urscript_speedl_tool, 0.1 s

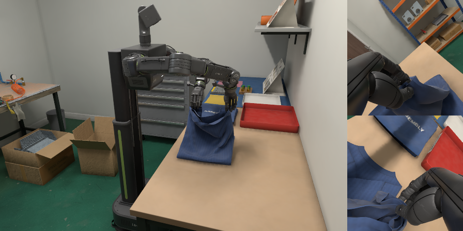R 271 481 1270, -10 95 -29, 30 31 90, 1, tips 13 35 103, 18 49 105, 3 49 105, -11 42 102, -24 44 92. L 101 480 1327, -9 95 -29, 29 30 91, 0, tips 14 -39 102, 18 -50 105, 3 -46 104, -11 -43 102, -24 -45 92. Base. Camera 1496, -1 37 93, 100 2 0

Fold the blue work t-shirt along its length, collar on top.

speedl(in_tool([0.001, 0.107, 0.074, 0.25, 0.00, 0.01]), a=5) # right
rq_move(255) # right
set_thumb([0.000, 0.000, 0.000]) # right
set_index([0.000, 0.000, 0.000]) # right
set_middle([0.000, 0.000, 0.000]) # right
set_ring([0.000, 0.000, 0.000]) # right
set_little([0.000, 0.000, 0.000]) # right
speedl(in_tool([-0.003, 0.108, 0.074, 0.11, -0.02, -0.06]), a=5) # left
rq_move(254) # left
set_thumb([0.000, 0.000, 0.000]) # left
set_index([0.000, 0.000, 0.000]) # left
set_middle([0.000, 0.000, 0.000]) # left
set_ring([0.000, 0.000, 0.000]) # left
set_little([0.000, 0.000, 0.000]) # left
set_base([0.000, 0.000, 0.00])
